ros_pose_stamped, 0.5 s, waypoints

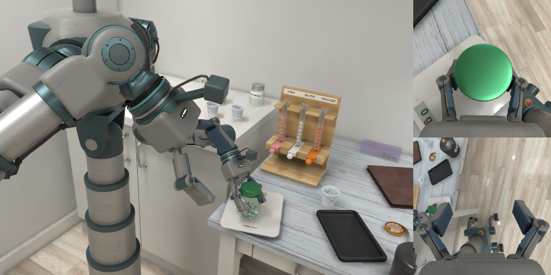R 350 -368 421, 62 15 -77, -13 -95 -29, 96. L 408 57 74, 51 -52 -69, -73 -69 -2, 63. Base. Camera 395 -822 698, -13 89 -43, 99 16 4
right_pose: {position: {x: 0.3504, y: -0.3682, z: 0.4210}, orientation: {x: -0.934, y: 0.108, z: -0.320, w: 0.116}}
right_gripper: {position: 0.0960}
left_pose: {position: {x: 0.4081, y: 0.0568, z: 0.0741}, orientation: {x: 0.844, y: -0.366, z: 0.364, w: 0.148}}
left_gripper: {position: 0.0635}
base: {forward: 0.0000, left: 0.0000, turn_left: 0.000}

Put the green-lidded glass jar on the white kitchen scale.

right_pose: {position: {x: 0.3504, y: -0.3684, z: 0.4210}, orientation: {x: -0.934, y: 0.108, z: -0.319, w: 0.115}}
left_pose: {position: {x: 0.4092, y: 0.0568, z: 0.0677}, orientation: {x: 0.845, y: -0.360, z: 0.367, w: 0.148}}
left_gripper: {position: 0.0541}
base: {forward: 0.0001, left: 0.0003, turn_left: -0.001}
